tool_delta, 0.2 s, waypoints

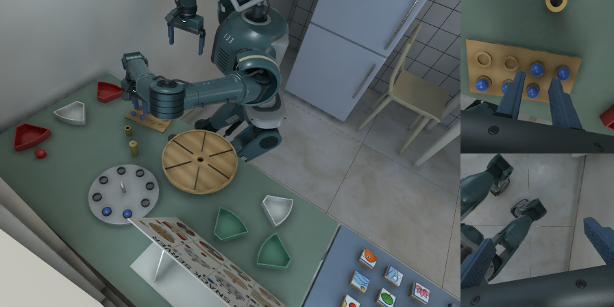R -78 629 959, 0 100 -2, -93 1 37, 110. L -230 804 782, 0 100 1, -91 0 42, 31. Base. Camera 870, 11 79 60, 99 -14 0

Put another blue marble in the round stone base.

L500500526500500500500 B500500500
